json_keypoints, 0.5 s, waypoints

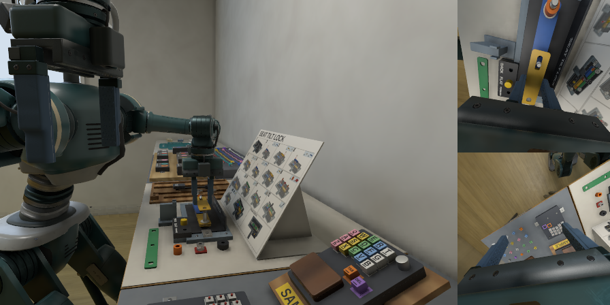R 334 -448 297, 0 0 -100, 0 100 0, 110. L 373 41 78, 0 -1 -100, 95 31 0, 31. Base. Camera 518 -736 332, -9 99 -15, 100 9 1
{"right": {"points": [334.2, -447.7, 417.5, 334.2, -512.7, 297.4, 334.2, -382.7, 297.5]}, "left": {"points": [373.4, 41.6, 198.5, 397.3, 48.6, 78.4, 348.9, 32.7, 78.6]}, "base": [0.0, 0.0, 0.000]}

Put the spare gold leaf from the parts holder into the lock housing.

{"left": {"points": [373.4, 41.4, 187.2, 382.7, 43.6, 67.2, 363.5, 37.3, 67.3]}}
